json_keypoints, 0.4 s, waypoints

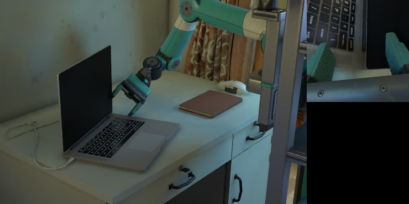R 705 84 60, -4 89 -45, 65 37 66, 76. Camera -384 1295 690, 58 -73 -36, -78 -62 1
{"arm": {"points": [709.9, -22.7, 114.1, 673.5, 66.7, 28.0, 736.4, 101.9, 91.8]}}

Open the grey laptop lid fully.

{"arm": {"points": [720.9, -12.5, 110.2, 675.6, 71.0, 18.1, 756.6, 111.8, 82.6]}}
